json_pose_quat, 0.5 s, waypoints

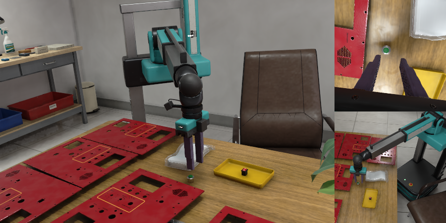R 886 -69 73, 0 0 -100, -67 75 0, 44. Camera 1888 -301 612, -94 14 -32, 18 98 -8
{"arm": {"position": [0.886, -0.069, 0.073], "rotation": [0.000, -0.357, 0.934, 0.002], "gripper": 0.044}}

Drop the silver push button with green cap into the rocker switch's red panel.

{"arm": {"position": [0.884, -0.086, 0.049], "rotation": [0.000, -0.357, 0.934, 0.000]}}
